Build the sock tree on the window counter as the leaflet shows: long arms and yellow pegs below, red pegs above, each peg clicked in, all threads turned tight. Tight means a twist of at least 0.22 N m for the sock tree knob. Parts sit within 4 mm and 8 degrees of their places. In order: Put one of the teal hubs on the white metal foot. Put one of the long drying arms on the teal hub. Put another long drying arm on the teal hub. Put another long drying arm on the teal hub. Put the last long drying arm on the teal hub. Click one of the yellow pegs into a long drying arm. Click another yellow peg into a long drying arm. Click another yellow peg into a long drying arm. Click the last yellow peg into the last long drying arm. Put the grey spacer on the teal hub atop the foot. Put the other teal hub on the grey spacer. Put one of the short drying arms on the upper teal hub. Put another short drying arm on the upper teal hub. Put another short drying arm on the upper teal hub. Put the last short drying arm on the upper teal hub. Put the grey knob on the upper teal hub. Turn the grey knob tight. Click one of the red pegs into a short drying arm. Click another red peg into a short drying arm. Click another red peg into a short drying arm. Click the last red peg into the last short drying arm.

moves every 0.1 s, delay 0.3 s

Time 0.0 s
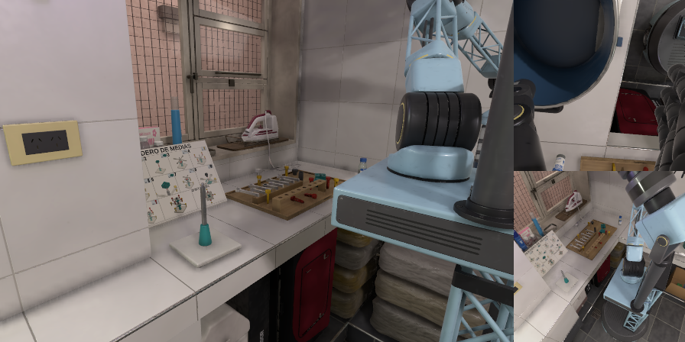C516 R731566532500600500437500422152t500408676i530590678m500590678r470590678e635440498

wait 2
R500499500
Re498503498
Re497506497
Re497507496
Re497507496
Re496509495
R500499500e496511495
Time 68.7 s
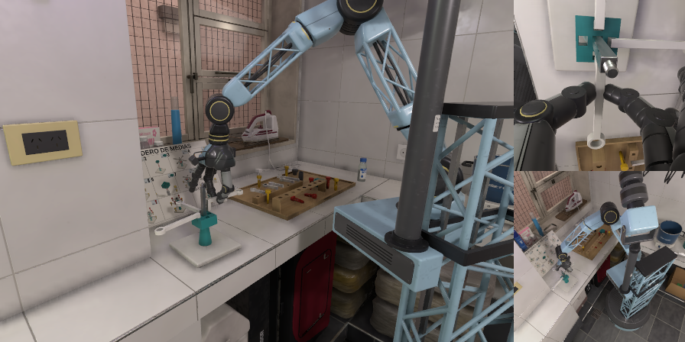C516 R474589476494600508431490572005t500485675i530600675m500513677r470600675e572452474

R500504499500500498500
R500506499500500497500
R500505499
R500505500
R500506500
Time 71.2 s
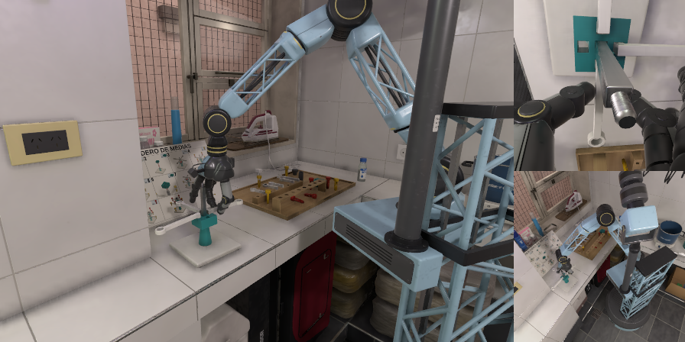C516 R474598476497600507431493572010t500483675i530600675m500516678r470600675e566456476

R517475534499490499500i500511491r500507494
R523489547498486499500i500510492r500507494e525494521
R527500555498484499500i500508493r500508493e523498527
R529503557498483499500
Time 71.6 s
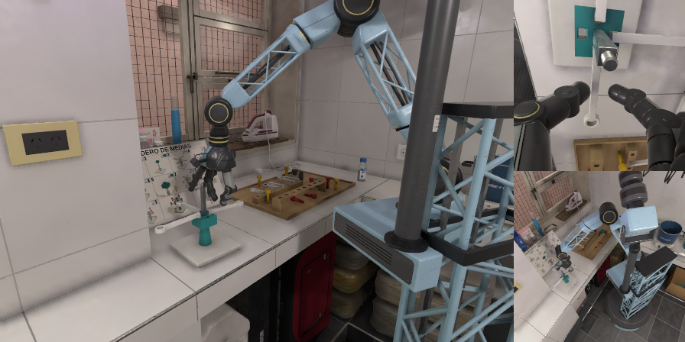C516 R476589479497600507428493569022t500476676i530614666m500522678r470615665e572453476

R529502557498482500500i500501499
R528503558498482500500
R529504560498483499500i500503497
R530504559498483500500i500504496
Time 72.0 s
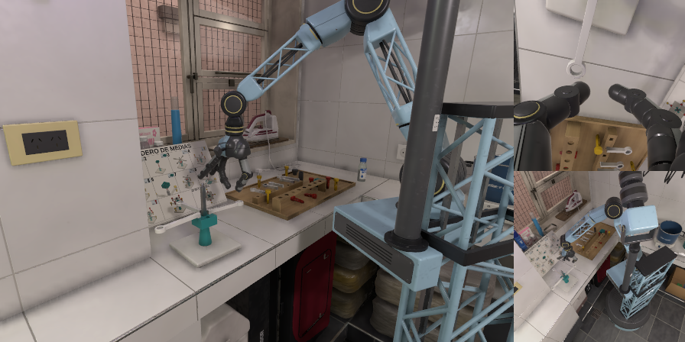C516 R487586501496600503414495551022t500476676i530622660m500522678r470623659e583451486

R530504559498482500500
R530504559499482500500
R529505559499482501500
R529506558498483501500
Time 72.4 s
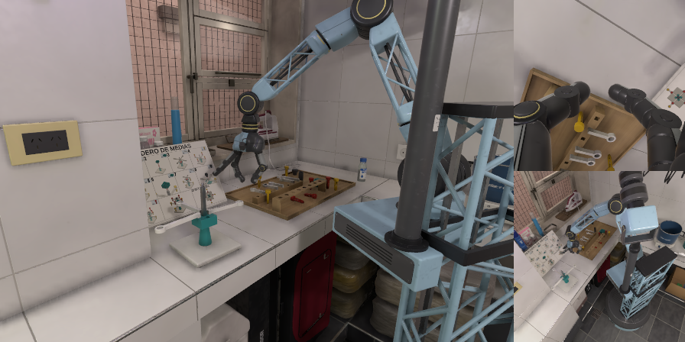C516 R499588526496600499404496526022t500476676i530621660m500522678r470624657e592452498

R529505559498483501500
R529506559499482501500
R529506559499482501500e523521535
R529506558499482501500e524524536
